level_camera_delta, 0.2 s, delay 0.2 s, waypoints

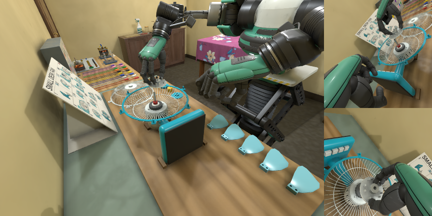R -39 217 505, -1 100 -1, -62 -2 -78, 37, tips 15 21 124, 24 68 126, 6 78 125, -10 43 56, -22 42 51. L 112 212 317, -23 97 9, 91 25 -33, 15, tips 17 -26 106, 17 -68 108, 6 -43 74, -10 -41 65, -21 -39 59. Base. Camera 1246, -5 57 82, 100 9 0

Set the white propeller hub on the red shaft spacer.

R485515485500514501486t501518496i499490498m500493499r500500500l500500500 L500499500501500499501t501500500i500500500m500500499r500500499l500500500 B500500501
